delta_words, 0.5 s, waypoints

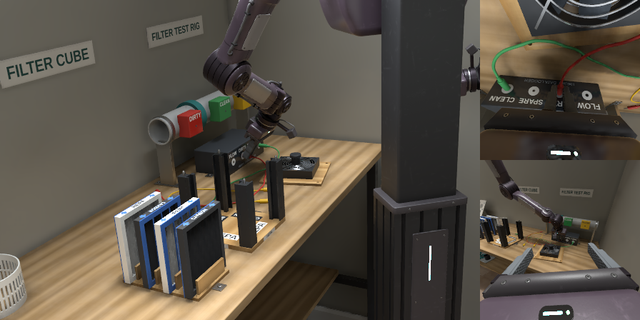R 474 380 1624, -98 7 16, 15 -17 97, 110. L -19 580 1724, -47 84 26, -48 1 -88, 11. Base. Camera 1425, -2 33 94, 100 8 0

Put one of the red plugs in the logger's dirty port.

R right 1 near 1 tipaway 0 L right 4 up 2 near 4 tipaway 0 open 15 B499500500
